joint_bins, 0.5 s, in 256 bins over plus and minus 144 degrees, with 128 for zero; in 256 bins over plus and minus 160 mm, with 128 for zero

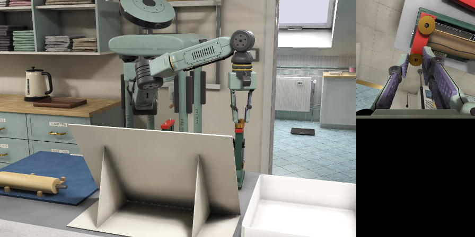R joints -22 116 -83 63 -69 107 68, 547 492 1075, 0 1 -100, 37 -93 0, 25. Torso joints 619. Base. Camera 1814 730 1358, -92 -33 -22, -34 94 -1

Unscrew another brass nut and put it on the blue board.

127 125 132 128 124 131 73 48 128 128 128 128
